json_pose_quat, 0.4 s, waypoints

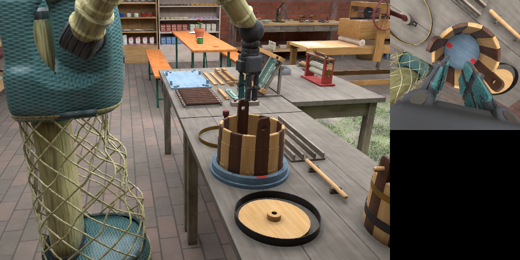R 670 -315 294, 0 0 -100, 35 -94 0, 30. Base. Camera 329 -1619 666, 10 93 -36, 99 -11 1
{"arm": {"position": [0.670, -0.315, 0.294], "rotation": [0.002, -0.984, -0.176, -0.001], "gripper": 0.030}, "base": [0.000, 0.000, 0.000]}

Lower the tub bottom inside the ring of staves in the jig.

{"arm": {"position": [0.664, -0.430, 0.292], "rotation": [0.000, -0.934, -0.358, 0.001], "gripper": 0.060}}
